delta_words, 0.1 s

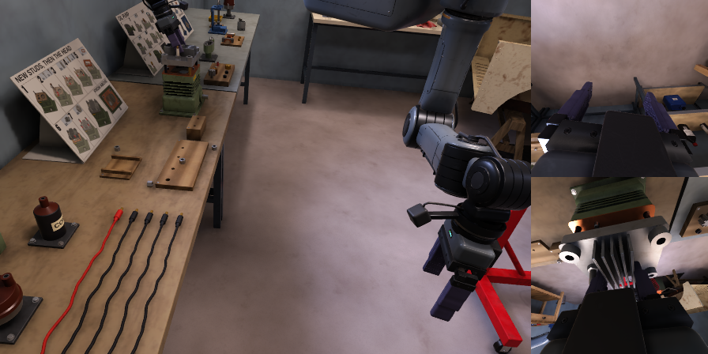R -291 430 1463, 42 91 -2, 5 0 100, 48. L 325 480 408, -11 99 -6, -26 -9 -96, 94. Base. Camera 673, 5 57 82, 100 -8 0

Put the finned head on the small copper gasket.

R left 1 down 2 away 1 tipaway 0 close 10 L left 1 away 1 tipaway 0 B500500500
